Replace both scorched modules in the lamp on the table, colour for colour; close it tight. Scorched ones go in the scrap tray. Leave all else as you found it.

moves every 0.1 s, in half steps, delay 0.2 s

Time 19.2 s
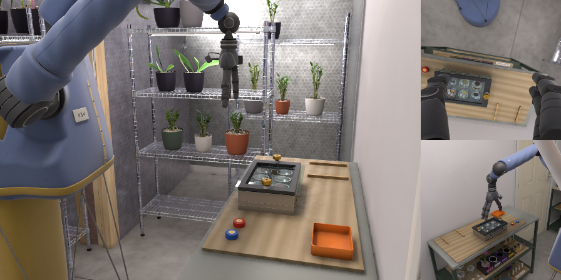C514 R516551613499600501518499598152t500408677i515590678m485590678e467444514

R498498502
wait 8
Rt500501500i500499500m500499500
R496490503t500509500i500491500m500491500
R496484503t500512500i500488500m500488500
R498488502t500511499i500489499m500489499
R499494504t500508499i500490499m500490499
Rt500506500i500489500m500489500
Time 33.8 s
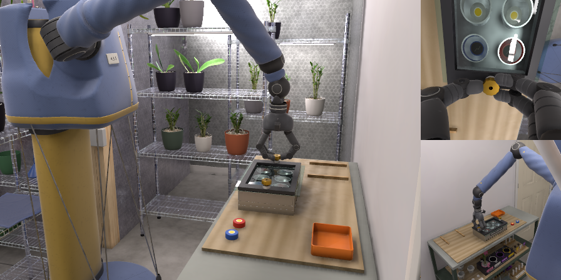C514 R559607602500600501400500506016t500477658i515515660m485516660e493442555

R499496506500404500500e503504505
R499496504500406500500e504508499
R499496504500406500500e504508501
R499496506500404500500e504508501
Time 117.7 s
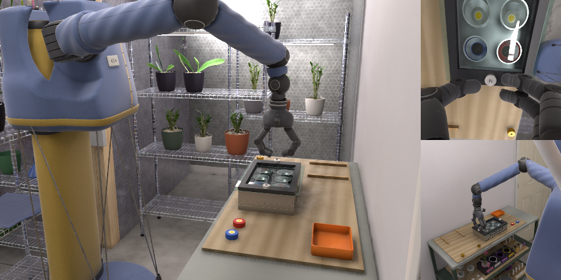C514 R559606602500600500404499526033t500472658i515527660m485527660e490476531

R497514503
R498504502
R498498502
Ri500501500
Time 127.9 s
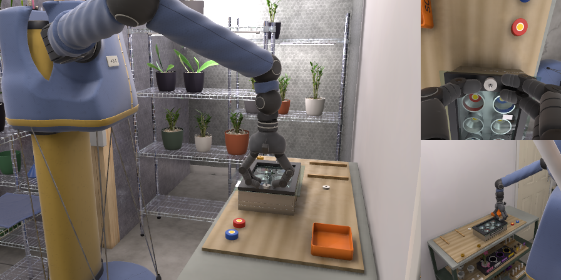C514 R542609540500600500404500527033t500472659i515527660m485527660e455472495

hold
Ri500495500m500495500
Rt500503500i500495500m500495500
Ri500495500m500495500
Rt500503500i500495500m500495500
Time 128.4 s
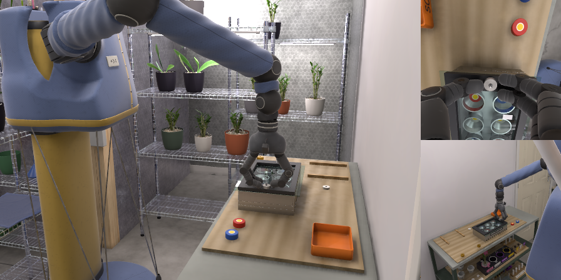C514 R542609540500600500404500527022t500477659i515521660m485521660e455472495

Rt500504500i500495500m500495500
Ri500495500m500495500
Rt500499499i500495500m500495500
Ri500495500m500500499
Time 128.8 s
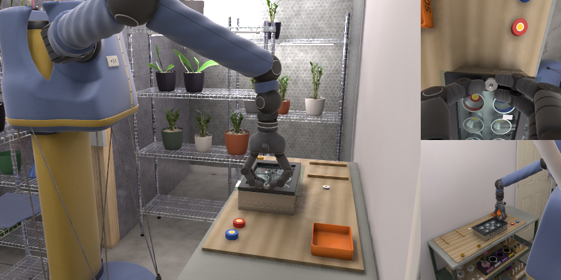C514 R542608540500600500404500527013t500480660i515514660m485516661e455472495

Ri500494499
Ri500494500
Rt500503499i500500499m500498500
Rt500504499i500500499m500496500
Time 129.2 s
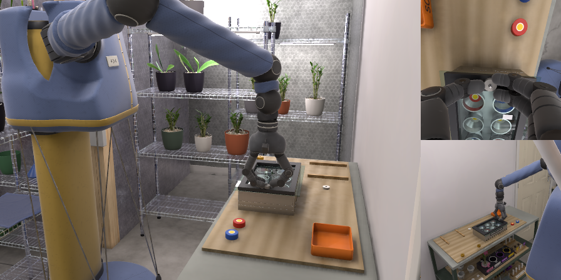C514 R542609540500600500404500527012t500478658i515510661m485516660e455472495

R498494502t500504499i500500498m500496499
R498484502t500504499i500498499m500495498
R498470502t500504499i500497499
R498460502
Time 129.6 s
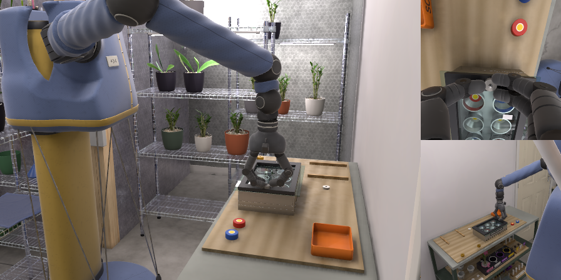C514 R542607539500600500404500527011t500480659i515510660m485515661e455472495

R512460499500512500500e503486505
R545470490500542500500e525498519
R578482480500570500500e546516531
R591496477500590500500t500505498e555534535
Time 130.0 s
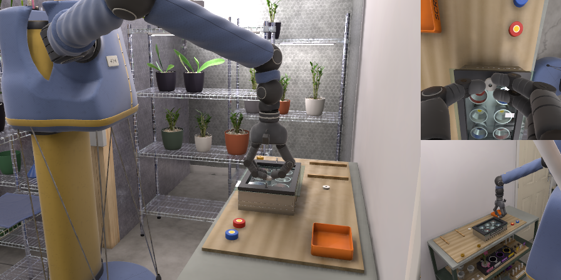C514 R546600538500600500409500541010t500480659i515510660m485515661e456469496

R593506477500604500500t500506497m500494497e560542540
R589508478498606498500
R591510477498608498500
R593520477498608498500
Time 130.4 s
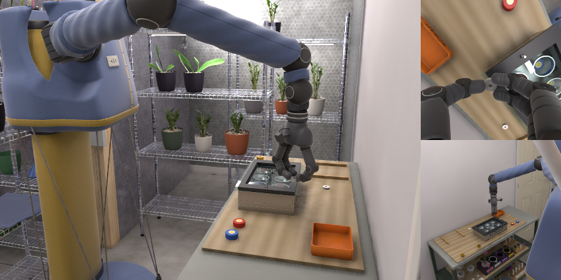C514 R567601533499600501461499592010t500480659i515510660m485515661e468476504

R581544480498592498500
R551578489498554498500
R521594493497522497500e529566528
R506584499
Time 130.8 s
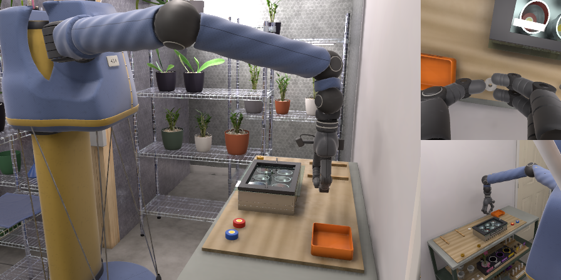C514 R584612528499600501524499597010t500480659i515510660m485515661e481491516

R498560500
R497540503
R497524503i500498499
R499510504t500505497i500499500
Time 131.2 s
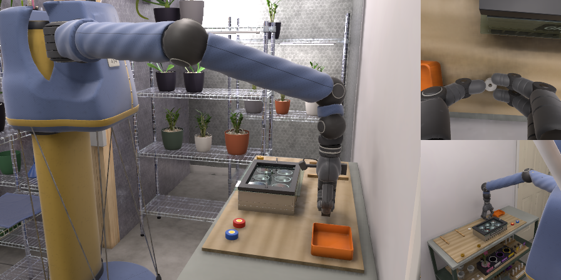C514 R585628527500600500527500596010t500480659i515510660m485515661e483499518

hold
R497498503500500500500
hold
Rt500503499i500499500m500496498
Rt500501500i500499500m500499500
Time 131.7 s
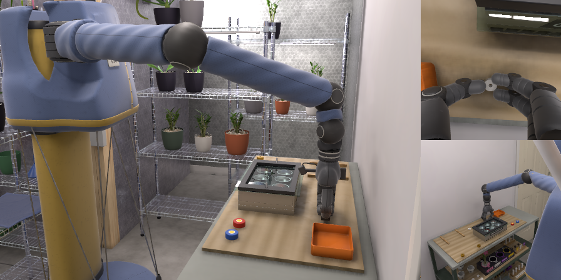C514 R585628528500600500527500596010t500480659i515510660m485515661e483500518

Rt500499500i500501500m500501500
Rt500497500i500503500m500503500
Rt500495500i500505500m500504500
Rt500494500i500509500m500507500
R498494502t500492500i500515500m500510500
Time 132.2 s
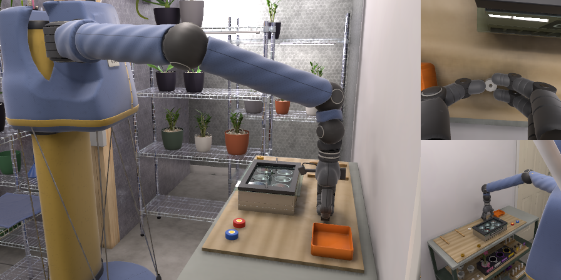C514 R585629528500600500527500596016t500477659i515513660m485518661e483500518

Rt500496500m500508499
hold
hold
hold
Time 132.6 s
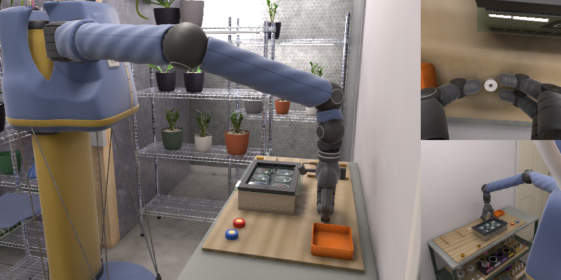C514 R585628528500600500527500596033t500471659i515526661m485526660e483500518

hold
R498490502
R498474502
R498452502
R498428502
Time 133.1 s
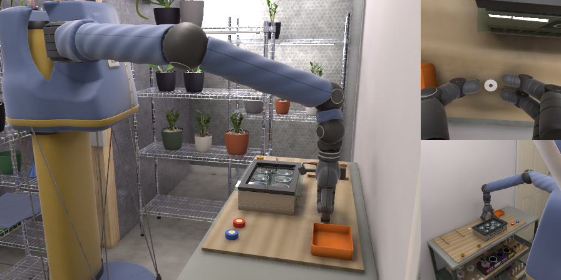C514 R585627528500600500527500596034t500471659i515527661m485527660e483499518

R492412508500496500500e495452495
R482404520500484500500
R470414538500464502500
R450442560500438502500
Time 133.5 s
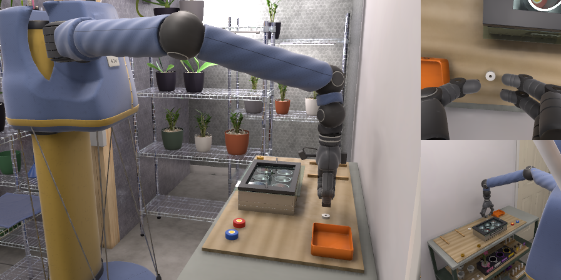C514 R584611529501600500524500597034t500471659i515527661m485527660e479487514

R439466577500420502500
R435478582500408502500e484460491
R433480587500404502500e487458497
R431480587500404502500e492462502
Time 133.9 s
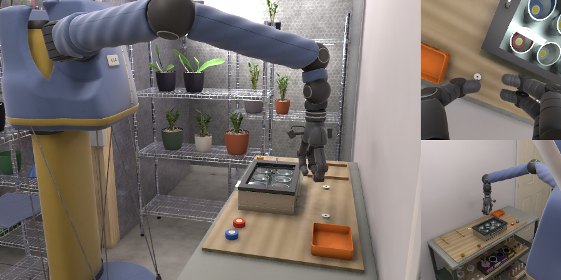C514 R572600544501600500466500594034t500471659i515527661m485527660e473476510

R433480587500406502500e492464502
R435482582500414502500e497468507
R441484573500426502500
R455488555500452502500
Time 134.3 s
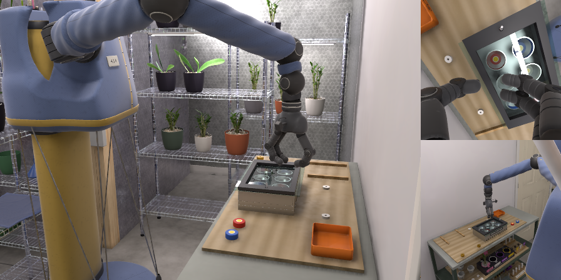C514 R559596560501600500417501556034t500471659i515527661m485528660e471467510

R471492537502474502500
R488496519502490502500
R495496507
R498496502500500502500
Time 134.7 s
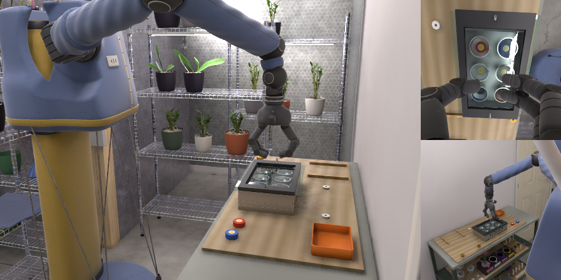C514 R550594571501600500404501527034t500471659i515527661m485528660e470464510

hold
hold
Rt500498501i500502501m500502501
Rt500482510i500518510m500518510
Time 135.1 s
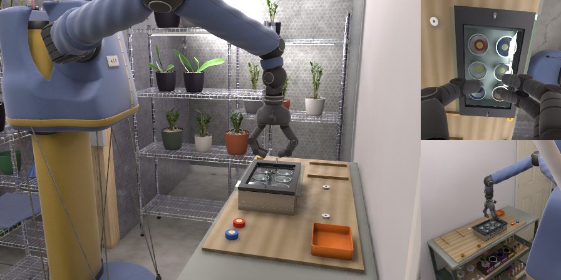C514 R550594571500600500404500527034t500471659i515527661m485528660e470464510

Rt500449513i500551514m500551514
Rt500428501i500575502m500575502
Rt500432487i500565490m500565491
hold
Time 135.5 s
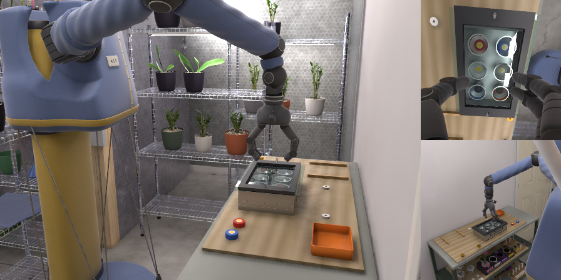C514 R550594571500600500404500527132t500422672i515577675m485577675e470464510

Rt500482490i500518490m500518490
Rt500495496m500508495
hold
R498506502t500509508i500492505m500492505
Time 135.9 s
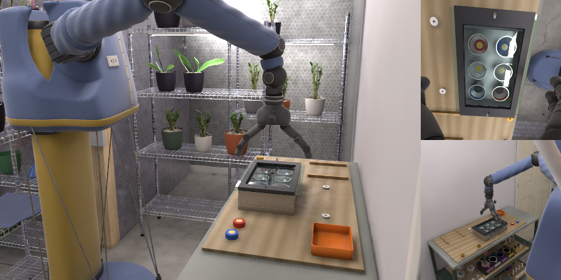C514 R550594571500600500404500527152t500381657i515616661m485617661e470464510

R497526505t500512511i500487509m500487509
R497544505t500512510m500488508
R498554502t500506504i500493505m500492505
R498550502500500498500t500502501i500498501m500497501e513530505
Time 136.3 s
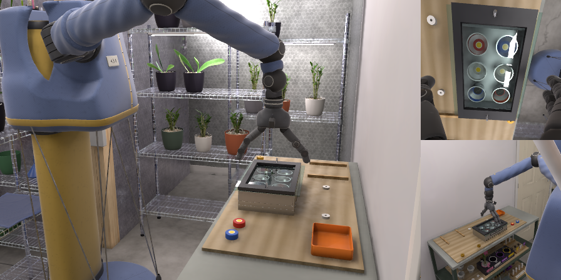C514 R550601571499600500404499527152t500393667i515605669m485606669e472468510

R497540503t500503502i500497502m500497502
R499522504t500499499i500499500m500501499
R498508502t500501500i500497501m500499500
Rt500503502i500495503m500496502
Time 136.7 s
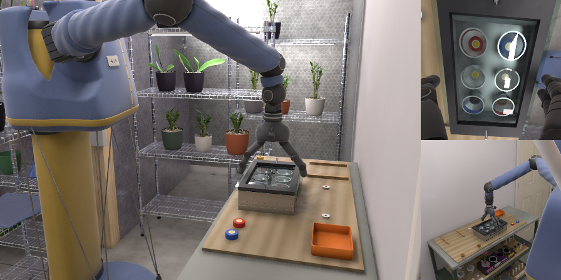C514 R550610571500600500404500527152t500395667i515602670m485603670e474472511

Rt500506503i500494503m500495503
R498498502t500505503
hold
Rt500506503i500493504m500494503
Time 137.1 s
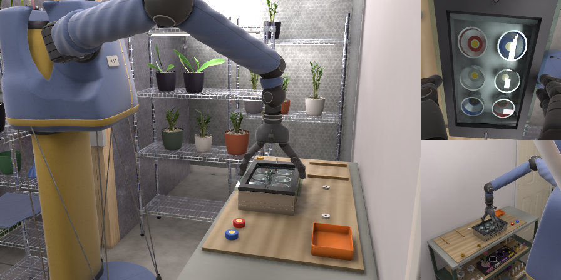C514 R550609571500600500404500527152t500399670i515600672m485600672e474473511

Rt500515506i500486506m500487505
Rt500519508i500482507m500484507
Rt500517507i500483506m500485506
Rt500517507i500484506
Rt500518507i500484507m500485506
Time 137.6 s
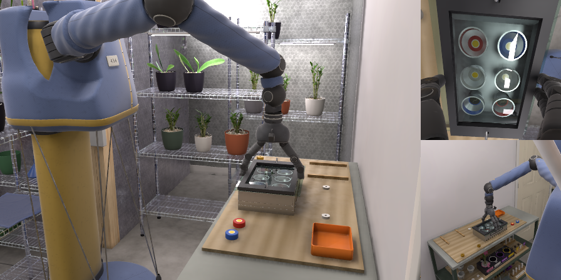C514 R550609571500600500404500527152t500404673i515596674m485596674e474472511

Rt500519507i500483507
R498500502t500521508i500481508m500483507
R498488502
R496476501t500522508i500479507m500481507
R497464503t500524508i500479507m500481507
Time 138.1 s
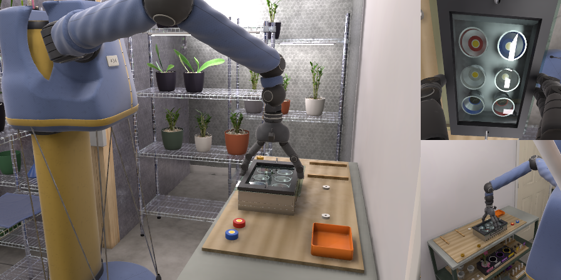C514 R550608571500600500404500527152t500404674i515595675m485595675e474472511

R497460503
R499460504
R498470502
R498482502
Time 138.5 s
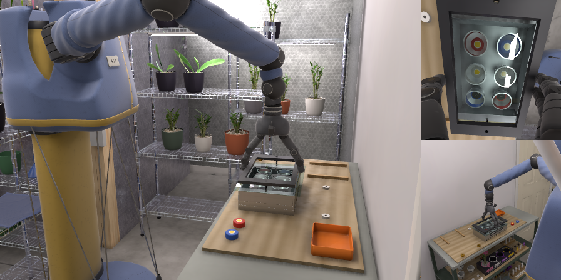C514 R550601571500600500404500527152t500403674i515594676m485594676e472468510

hold
hold
R509490512
R520484524
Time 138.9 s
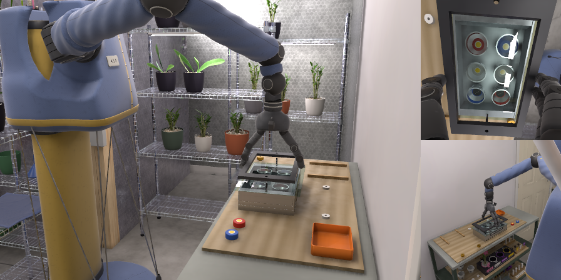C514 R550599571500600500404500527152t500403674i515594676m485594676e471467510

R536486543e536494541
R550492558498500498500
R560496568497500497500
R568496573
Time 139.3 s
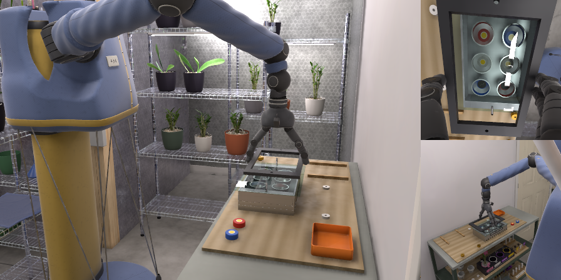C514 R558598579500600500404500527152t500403674i515594676m485594676e479466519

R566496573
R566496573499500496500t500526509m500483506
R566494575e551512579
R566494575499500496500e550512585
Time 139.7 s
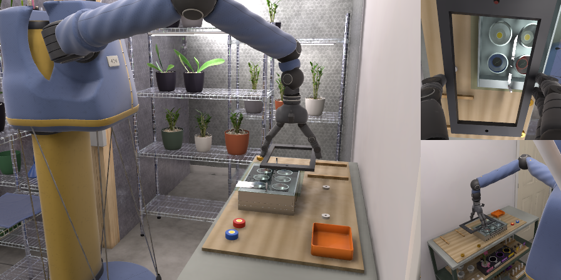C514 R573598595502600499404502527152t500403674i515594676m485594676e491469535

R566496573499500494500e546516584
R566498575e545520588
R565496571499500496500e541522589
R566500573499500496500e537526592
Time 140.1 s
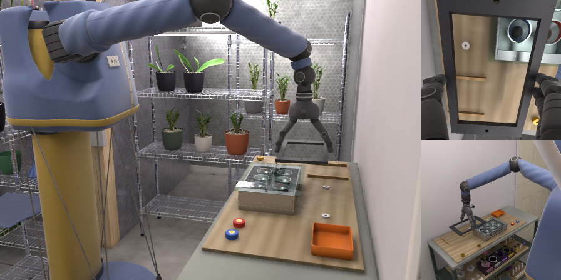C514 R589598611503600499404504527152t500404674i515594676m485594676e501471554

R565514571499500496500e537536598
R562526566499500494500e535544599
R552548558e528556588
R539566547
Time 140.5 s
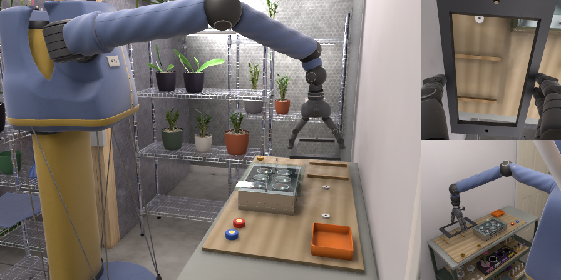C514 R605603628505600498404506527152t500404674i515594676m485594676e509477575

R525574529499500496500
R514570517
R504554509
R499538504
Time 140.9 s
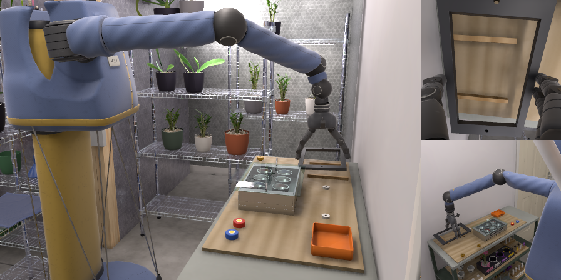C514 R610617634506600498404506527152t500404674i515594676m485594676e513490588

R498524500
R498518500500500498500
R498508502
hold
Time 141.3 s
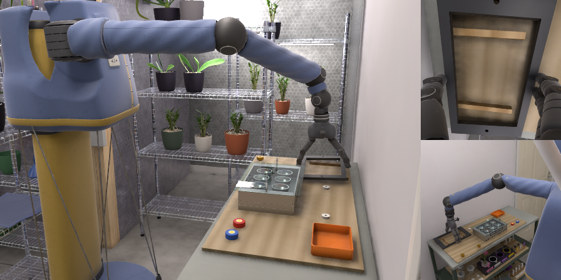C514 R611624634507600498404507527152t500404674i515594676m485594676e513495589

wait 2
R498502500t500513505i500490504m500491503
Rt500501500i500499500m500500501
R496500501t500499499i500501499m500501499
Rt500497498i500502498m500502498
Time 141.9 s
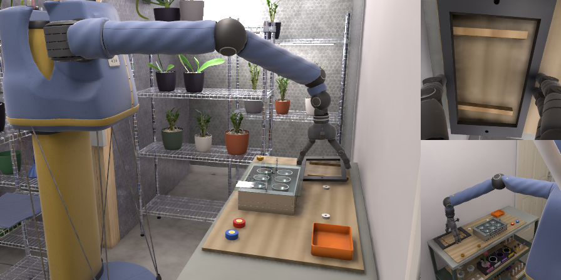C514 R611624634507600498404508527152t500402673i515595675m485596675e513495589

Rt500497498i500504498m500503497
Rt500493495i500508495m500508495
Rt500494496i500508494m500510494
Rt500497498i500505496m500506496
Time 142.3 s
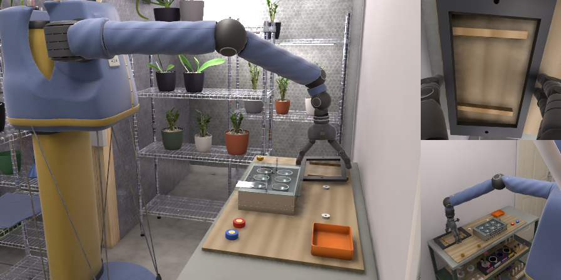C514 R611625634507600498404507527152t500398670i515600673m485599672e513495589

R498488502i500501500m500500501
R497474503t500501501i500499502m500498502
R495462503
R495454503
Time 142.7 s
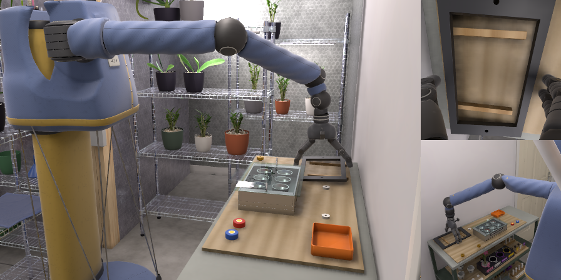C514 R610621634508600498404508527152t500395669i515604670m485603670e513494588

R495464503
R498482500
R498496500
hold
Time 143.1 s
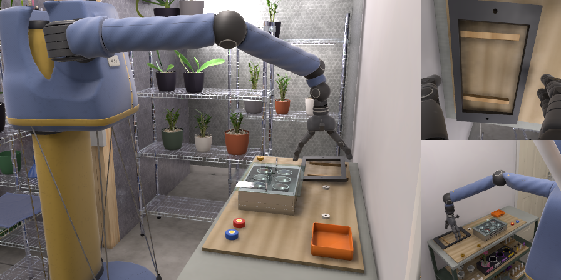C514 R610615634508600498404508527152t500396669i515603671m485603671e513489587

hold
R476486503t500508506i500490506m500491506
R456474506500500498500t500512507i500486507m500487507
R440466505499500494500t500514506i500487506m500487506
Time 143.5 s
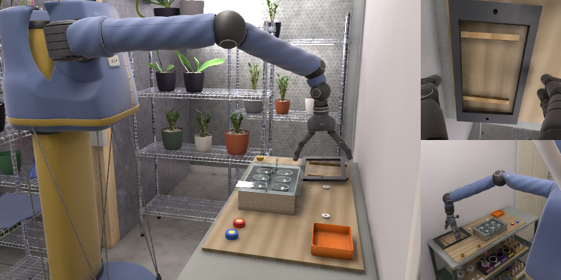C514 R607614634508600498404508527152t500400672i515598674m485599674e512488585

R428464506498500490500t500512503i500489503m500488503e484460440
R422468507495500489500t500507501i500488501m500489501e480460441
R420474508495500487500t500501500i500488500m500487500e479466445
R418480508495498485500t500502500i500489500m500489500
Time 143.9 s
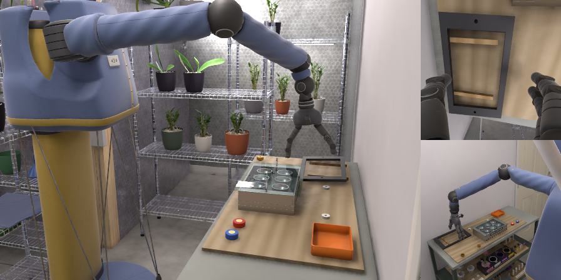C514 R594608635515599496405515527147t500414677i515583679m485584678e508478570

R419482506496498484500t500509500i500489500m500489500
R417490504496500484500t500511500i500489500m500488500
R416494502494500483500t500510500i500489500m500488500
R417498504494500483500t500509500i500489500m500488500e493488485
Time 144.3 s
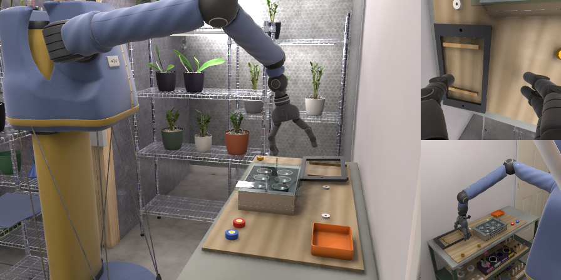C514 R576605636528596493408529526124t500422677i515568678m485569678e503472559

R417500504494500483500t500508500i500489500m500488500e494488491
R416500502494500481500t500509500i500489500m500488500e498492498
R417500496494500481500t500509500i500489500m500488500e498492500
R417500488494500481500t500510500i500488500m500488500
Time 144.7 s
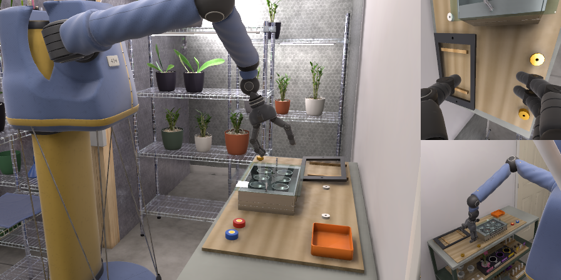C514 R558605636542590489413543524099t500432677i515555678m485553678e502469556

R421504479494500483500t500510500i500488500m500488500
R427506465494500483500t500510500i500488500m500488500
R435506455494500483500t500510500i500488500m500488500
R444508445494500483500t500511500i500487500m500488500e499506496
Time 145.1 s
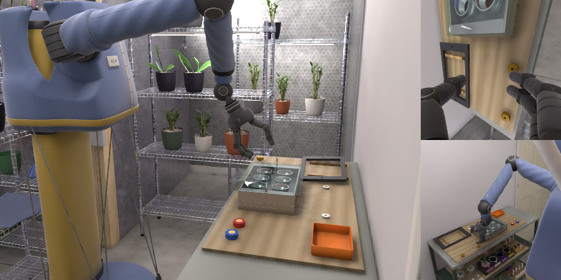C514 R541605630554583486420556522072t500445677i515541678m485539678e501468556

R453510437492500483500t500511500i500494500m500495500
R460510433493502485500t500512500i500494500m500495500
R466510430495502487500t500513500
R469508427496500491500t500513500e480516449
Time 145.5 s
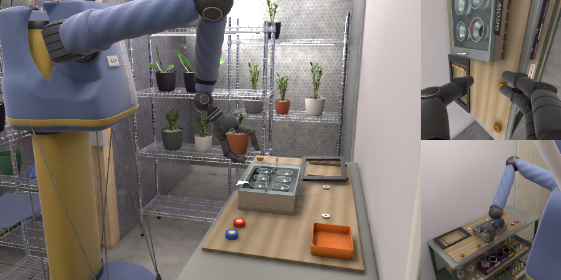C514 R531607616564575483428567520048t500459677i515530678m485529678e501469555

R471508427497500495500t500504499i500496499m500496499e470510431
R473506426t500509497i500491498m500492498e458512413
R475506426t500503500i500500499m500501500e443514394
R477506425i500503501m500503501e428514379
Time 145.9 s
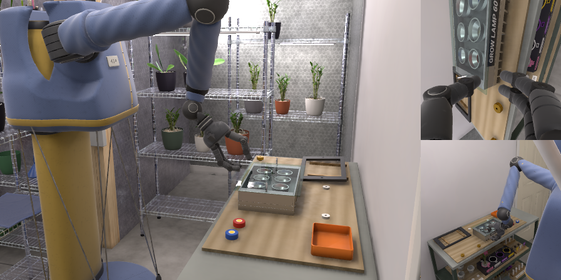C514 R525609600568571481432571519031t500470676i515524678m485524677e495471541

R478502429t500499501i500504501e414514372
R480502437500500500500e409516379
R485502450e416514398
R492498475
